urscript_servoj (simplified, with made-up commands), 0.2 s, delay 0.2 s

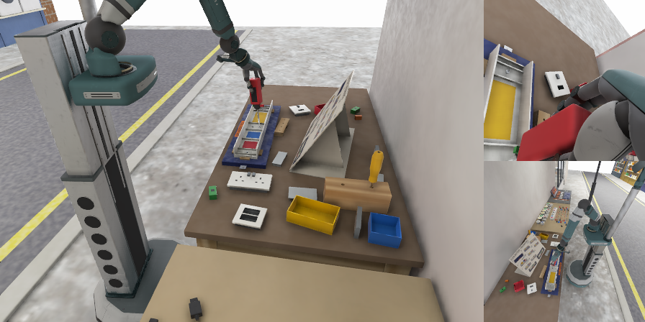R joints -37 42 114 -15 -15, 497 338 199, 13 -10 -99, 65 76 1, 35, tips 6 19 123, 24 66 125, 8 73 126. Torso joints 865. Base. Camera 551 -992 688, -8 84 -54, 100 7 -3
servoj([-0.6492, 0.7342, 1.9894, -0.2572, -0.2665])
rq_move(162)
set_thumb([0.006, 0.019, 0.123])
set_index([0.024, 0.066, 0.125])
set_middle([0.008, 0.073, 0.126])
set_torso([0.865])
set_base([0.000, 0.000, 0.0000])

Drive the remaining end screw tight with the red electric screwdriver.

servoj([-0.6207, 0.6751, 1.9943, -0.2123, -0.1828])
rq_move(201)
set_thumb([0.017, 0.060, 0.109])
set_index([0.021, 0.049, 0.119])
set_middle([0.006, 0.052, 0.117])
set_base([0.000, 0.000, 0.0006])
